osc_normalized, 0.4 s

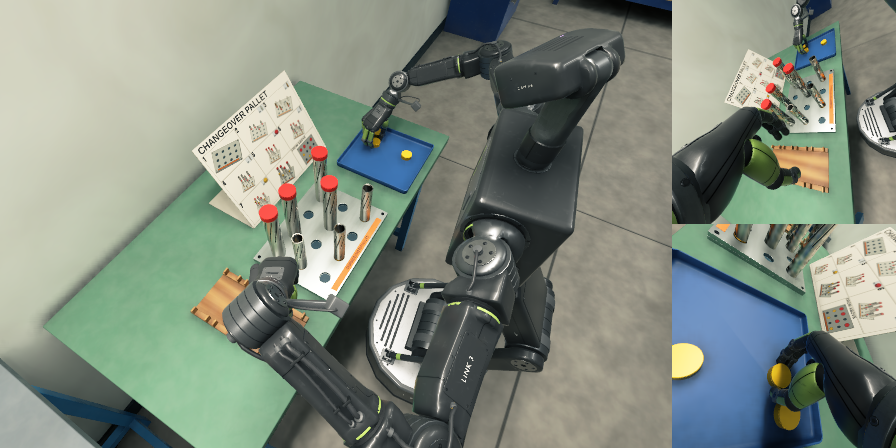R 438 -377 20, 0 -1 -100, 47 88 -1, 33, tips 15 21 124, 24 69 125, 7 69 125, -10 40 66, -22 39 60. L 353 387 336, 0 0 -100, -42 91 0, 52, tips 15 -14 124, 24 -80 125, 6 -80 125, -10 -40 66, -22 -39 59. Base. Camera 164 597 977, 23 -51 -83, -92 -40 0

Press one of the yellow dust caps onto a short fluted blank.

[0.000, 0.000, 0.000, 0.000, 0.000, 0.000, 0.69, 0.010, 0.124, -0.044, -0.010, -0.071, -0.019, -0.002, -0.067, -0.024, 0.001, 0.002, -0.029, 0.003, -0.001, -0.016, 0.000, 0.000, 0.000, 0.000, 0.000, 0.000, -0.08, 0.000, 0.000, 0.000, 0.000, 0.000, 0.000, 0.000, 0.000, 0.000, 0.000, 0.000, 0.000, 0.000, 0.000, 0.000, 0.000, 0.000, 0.000]
